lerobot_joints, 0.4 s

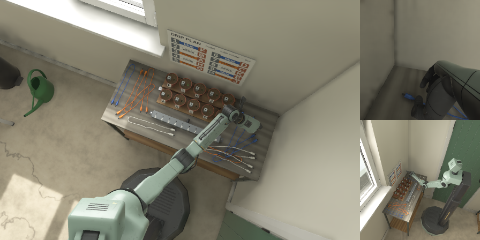R joints 23 39 61 -35 -75 92, 724 -390 48, 36 -10 -93, -26 -96 0, 12, tips 22 34 129, 24 79 131, 8 52 90, -13 48 80. Torso joints 577. Base. Camera 231 -148 1519, 22 10 -97, 38 -92 0
{"j1.pos": 22.9, "j2.pos": 38.5, "j3.pos": 60.5, "j4.pos": -35.2, "j5.pos": -75.1, "j6.pos": 91.7, "grip.pos": 10, "thumb_x.pos": 22.1, "thumb_y.pos": 34.4, "thumb_z.pos": 129.0, "index_x.pos": 23.5, "index_y.pos": 78.7, "index_z.pos": 130.7, "middle_x.pos": 7.8, "middle_y.pos": 52.3, "middle_z.pos": 89.6, "ring_x.pos": -13.3, "ring_y.pos": 48.4, "ring_z.pos": 80.1, "t1.pos": 576.9, "forward.pos": 0.0, "left.pos": 0.0, "turn_left.pos": 0.0}

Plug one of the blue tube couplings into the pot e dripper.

{"j1.pos": 22.9, "j2.pos": 38.6, "j3.pos": 61.4, "j4.pos": -35.1, "j5.pos": -75.8, "j6.pos": 91.1, "grip.pos": 11, "thumb_x.pos": 22.2, "thumb_y.pos": 34.3, "thumb_z.pos": 129.0, "index_x.pos": 23.5, "index_y.pos": 78.9, "index_z.pos": 130.8, "middle_x.pos": 7.5, "middle_y.pos": 52.4, "middle_z.pos": 89.5, "ring_x.pos": -13.3, "ring_y.pos": 48.5, "ring_z.pos": 80.1, "t1.pos": 565.9, "forward.pos": -0.1, "left.pos": 0.0, "turn_left.pos": 0.0}
